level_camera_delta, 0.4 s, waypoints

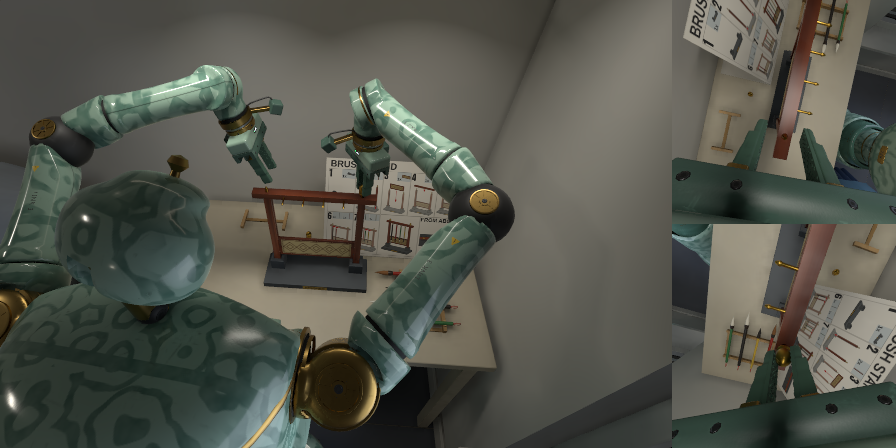R 74 548 606, 1 100 0, -44 0 90, 17. L -147 520 628, 34 94 -2, -6 1 -100, 40. Base. Camera 893, 1 74 67, 100 -2 0

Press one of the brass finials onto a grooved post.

R500513500501499500484 L500500500
